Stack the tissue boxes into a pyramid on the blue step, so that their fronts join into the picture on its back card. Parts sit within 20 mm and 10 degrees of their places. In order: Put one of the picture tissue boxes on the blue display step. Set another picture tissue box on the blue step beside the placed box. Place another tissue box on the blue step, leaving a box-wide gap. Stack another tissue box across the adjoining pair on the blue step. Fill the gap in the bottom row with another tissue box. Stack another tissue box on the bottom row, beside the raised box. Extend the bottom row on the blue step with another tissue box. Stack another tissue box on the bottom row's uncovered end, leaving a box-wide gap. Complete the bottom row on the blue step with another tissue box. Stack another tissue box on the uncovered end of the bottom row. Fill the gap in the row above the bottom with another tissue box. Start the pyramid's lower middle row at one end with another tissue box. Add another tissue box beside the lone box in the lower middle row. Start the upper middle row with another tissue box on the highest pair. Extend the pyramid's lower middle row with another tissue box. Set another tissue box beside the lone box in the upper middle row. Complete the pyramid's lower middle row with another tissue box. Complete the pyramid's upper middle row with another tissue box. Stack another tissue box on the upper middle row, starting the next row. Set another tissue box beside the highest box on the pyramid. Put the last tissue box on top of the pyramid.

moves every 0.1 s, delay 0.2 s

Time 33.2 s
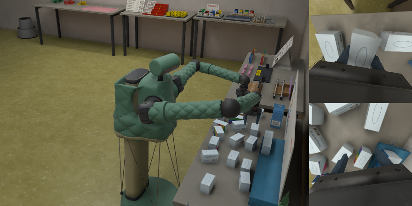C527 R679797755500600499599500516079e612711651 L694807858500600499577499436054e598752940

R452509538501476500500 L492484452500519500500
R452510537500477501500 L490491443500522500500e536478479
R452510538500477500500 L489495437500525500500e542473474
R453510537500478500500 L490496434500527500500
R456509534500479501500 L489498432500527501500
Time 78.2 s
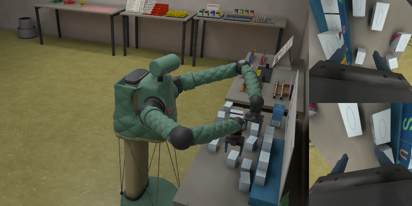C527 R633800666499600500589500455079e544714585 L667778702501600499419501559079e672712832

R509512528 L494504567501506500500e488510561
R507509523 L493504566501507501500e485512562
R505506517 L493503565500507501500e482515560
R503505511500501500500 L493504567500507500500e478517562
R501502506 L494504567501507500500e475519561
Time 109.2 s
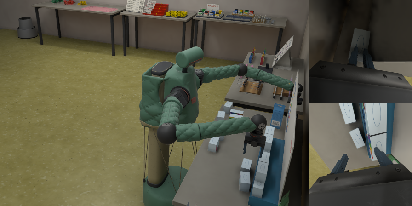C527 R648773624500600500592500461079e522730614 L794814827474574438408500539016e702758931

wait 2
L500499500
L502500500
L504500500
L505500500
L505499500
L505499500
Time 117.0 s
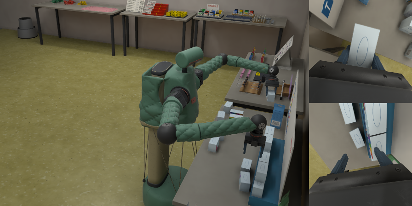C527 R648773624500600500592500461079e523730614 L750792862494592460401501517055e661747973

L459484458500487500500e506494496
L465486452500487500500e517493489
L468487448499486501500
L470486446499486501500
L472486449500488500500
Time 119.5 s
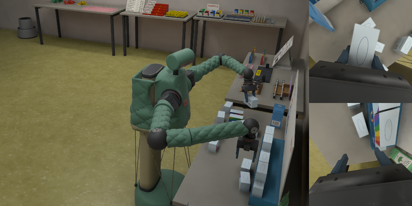C527 R631773610500600500593500464079e505730593 L690778804514591461406500467055e647740945

B477461508
B483471505
B490483503
hold
L501500503
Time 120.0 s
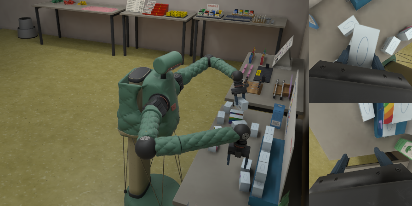C527 R618773598500600500594500467079e494729579 L672778793515591462407500464055e626740935

hold
hold
hold
hold
hold
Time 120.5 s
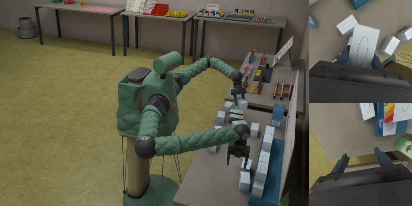C527 R619773598500600500594500467079e493730579 L672779794515591462407500464055e626740935

hold
hold
hold
hold
hold
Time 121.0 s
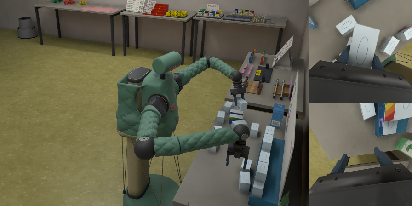C527 R619773598500600500594500467079e494730579 L672778793515591462407500464055e626740935

hold
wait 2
L500498495500497500500
L501497488500494500500
L502496477500488500500
L504495467500483500500
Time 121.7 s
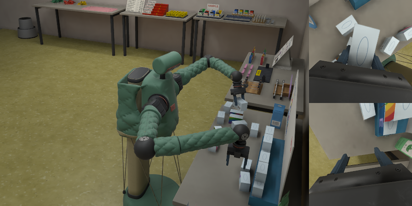C527 R618773598500600500594500467079e494730579 L672778792516591462408500461055e629739933

L506493455500477500500
L507492446500472500500e554479439
L507492442500470499500e555477428
L506492440500468499500e553478422
L505493442500469500500e546480419
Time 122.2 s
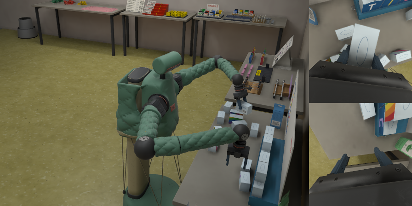C527 R619773598500600500594500467079e494729579 L675775766530591473434500425055e652730907

L506492442499469500500e540480415
L506492443499469499500e532480414
L505492441500467499500
L505492440500467500500
L505491440499468500500
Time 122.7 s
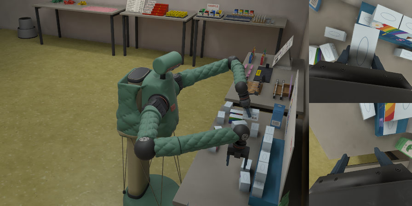C527 R618773598500600500594500467079e493730579 L679772734540591495486501401055e671719863

L505492441499468500500e508491412
L504492440500467500500e502490409
L503491441500468499500e493480414
L503492440500468499500e485474412
L504491439499467499500e478474412
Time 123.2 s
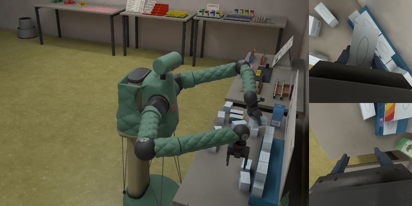C527 R619773598500600500594500467079e493730579 L681769705537592517539501408055e673711818

L503492440499468499500e477490415
L503496446499471500500e473492421
L502502452499474500500e468489425
L502504463499480499500e473497440
L501507473499485499500e482511453
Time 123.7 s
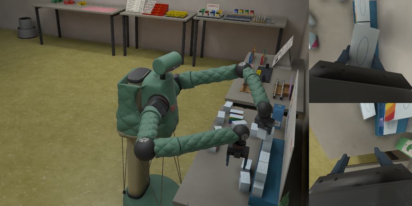C527 R619773598500600500594500467079e494729579 L683768671521591535585501448055e659700778

L502509486499492500500
L501510495499497500500
L500506500
hold
hold
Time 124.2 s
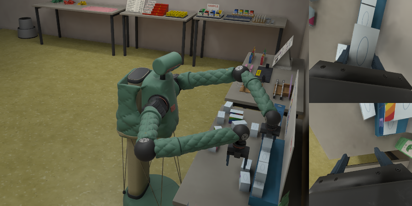C527 R619773598500600500594500467079e494729579 L683772662516591537592500461055e655702767

hold
hold
L500503502
L500508503500499500500
L499512503
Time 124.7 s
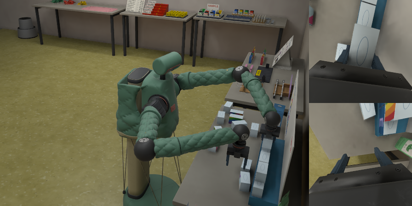C527 R618773598500600500594500467079e494729579 L683772662516591537592500460055e655703767

L499513502
L499511501
L499507501
hold
L499500502
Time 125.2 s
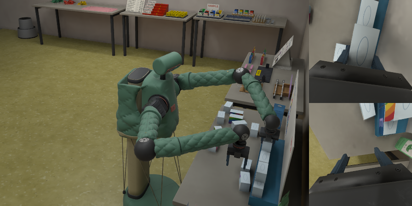C527 R619773598500600500594500467079e494729579 L683779662516591537592500461055e656706767

hold
hold
L499501502
L499504501
L499509501
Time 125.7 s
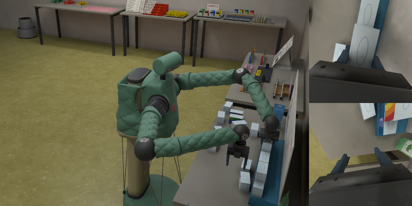C527 R618773598500600500594500467079e494729579 L683780662516591537592500461055e656706767

L499512501
L499515502
L499516502
L499516502
L499515501
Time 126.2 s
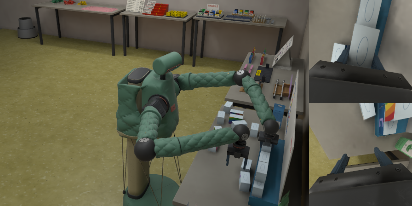C527 R619773598500600500594500467079e494729579 L683788662515591537592500461055e657710766

L499513501
L499510501
L500506502
L499504502
hold
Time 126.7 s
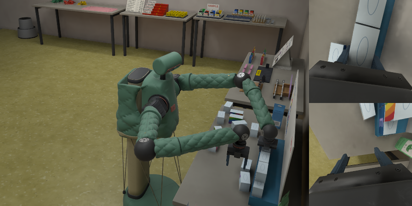C527 R619773598500600500594500467079e494729579 L683795662516591537592500461055e658714765

hold
hold
L500499501500500500525
hold
hold
hold
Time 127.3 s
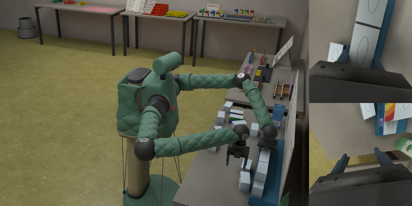C527 R618773598500600500594500467079e494729579 L683795662515591538592500461074e658714765

L499498502
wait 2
L499493501500500500492
L499485501
L498475501499503500500
L497468502499506500500
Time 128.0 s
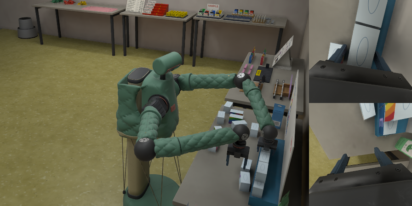C527 R619773598500600500594500467079e494729579 L683794662515591538592500461080e658713765

L494463501498513500500
L490461500498520501500
L486464500497529503500
L483470499496536504500
L481478498496542504500
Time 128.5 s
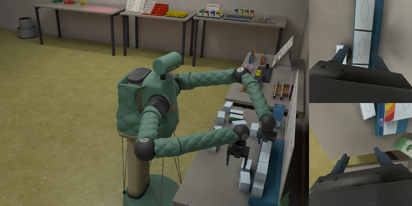C527 R618773598500600500594500467079e494729579 L680777662522593531581500441072e658702772

L480487497497545505500
L481498497498546506500
L482507498499546506500
L483517499500546506500
L485523499500546506500e514530509
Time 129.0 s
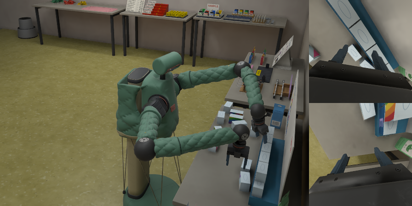C527 R618773598500600500594500467079e494729579 L670770660527596504514500401072e663702785

L484528499502547507500
L485527500503547506500
L484528500503545505500
L485528501504545504500
L486529502505547504500
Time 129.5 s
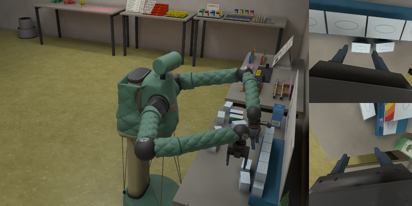C527 R619773598500600500594500467079e494729579 L662786659511599489429501429072e670717791

L488528503505546503500
L490528503505545501500
L493527503506543500500
L495524503505537500500
L497518502504530500500
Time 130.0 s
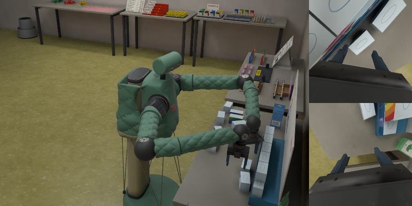C527 R619773598500600500594500467079e494729579 L656800660501600494400500498072e672731788

L499513502503521499500
L500507502501514499500
hold
L499499501500502500500
hold
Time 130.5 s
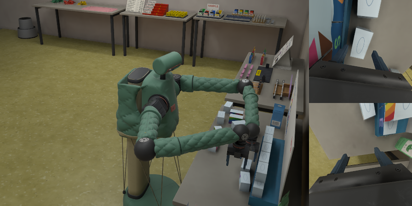C527 R618773598500600500594500467079e494729579 L656808660500600500408500539072e671735786

L499499501
L499500502
L499505502500499500500e498504493
L499512501
L500520501500499500500
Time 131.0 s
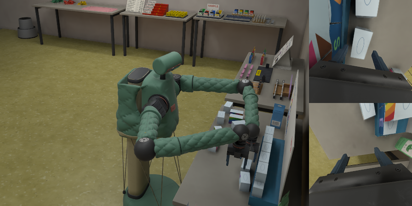C527 R618773598500600500594500467079e494729579 L655809660500600500408500540072e671735785

L500526501
L499528501
L499525501
L499519501
L499511501
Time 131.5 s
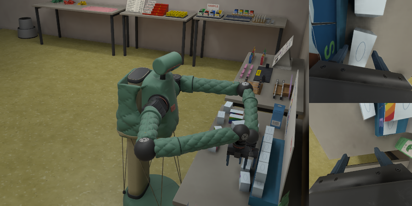C527 R619773598500600500594500467079e494729579 L655822660500600500408500539072e671742784

hold
hold
hold
L500499501
hold
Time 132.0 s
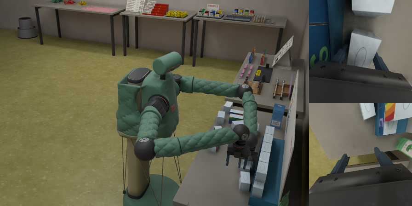C527 R618773598500600500594500467079e494729579 L655826660500600500408500539072e671744783

L500499501
hold
hold
L499498501500500500481
hold
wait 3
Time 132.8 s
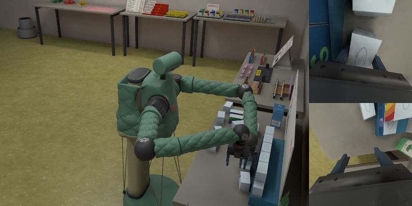C527 R618773598500600500594500467079e494729579 L656826660500600500408500539055e671744783

hold
hold
hold
L499498502
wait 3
R502501505500500500492 L499494501
R505506509500499500500 L499489501500499500500
R510512516 L500482504500496500500
R514518523500498500500 L501475509500491500500
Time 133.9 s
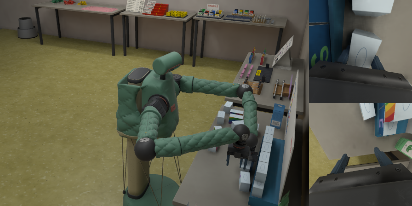C527 R620774599500600500595500468076e495729579 L655825660500600500408500538054e671743784

R520525531 L502466515500483500500
R523530536500497500500e536493501 L502461521500476500500
R526533539500497500500e543491503 L503455527500468499500
R527534540500497499500e545493504 L503452532500462500500
R527534539500497499500 L503452534500458500500
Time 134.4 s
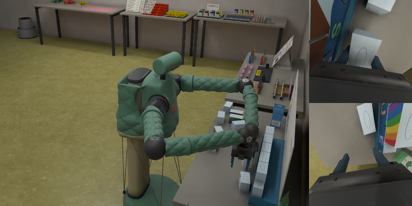C527 R631789615499600500596501472071e510726580 L657807668500600500400500503054e673732793

R526534538500497500500 L504450536500455500500
R521528532500497500500 L504452537500455500500e499469531
R516521526 L505453537500455501500e497468531
R511514519500499499500 L508455538500454501500
R506507512500499499500 L512462538501455500500
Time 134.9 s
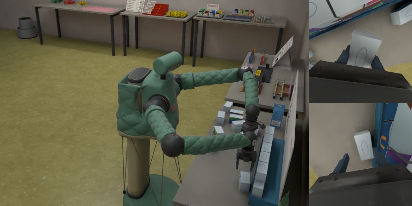C527 R644806632499600500597501476071e530725582 L660783687500600500429500430054e673714813

R503503506 L519469538501454500500
L525478534500455500500
L533486528500455500500
L536494521500455501500e497493512
L538499511500454500500
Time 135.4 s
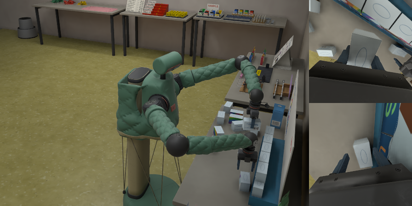C527 R646808635500600500597500477071e533725583 L671769704500600500503500400054e671703831

L537501502500455500500
L534502494500457500500
L532503490500459500500
L527503490500466499500
L522502492500472499500
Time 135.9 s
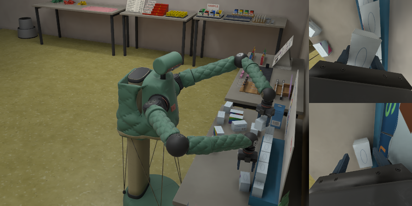C527 R646808635500600500597500477071e533726583 L690770704499600500575500433054e670700829

L515501495500480500500
L509500498500487500500
L504499500
hold
hold
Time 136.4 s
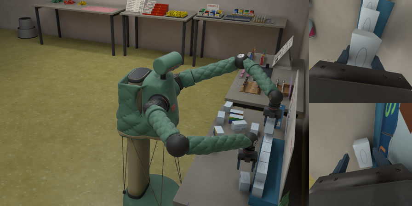C527 R646808635500600500597500477071e533725583 L698771701499600500592501461054e670700825

L499499501
hold
hold
R500505501 L501501501
R500512501 L502504501
R500521501e512506502 L502509500
